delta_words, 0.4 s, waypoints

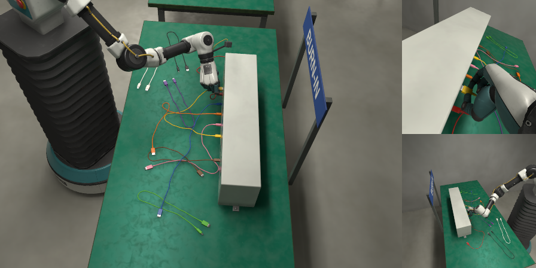R 114 1238 1099, 33 94 -4, -6 -2 -100, 4, tips 18 33 107, 18 57 109, 7 45 63, -10 43 56, -22 42 51. Base. Camera 1344, 3 82 57, 100 -3 0

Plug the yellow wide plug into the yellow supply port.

R up 2 cw 1 tipleft 5 close 4t500512492i504483490m500500501r500500500l500500500 B500500500
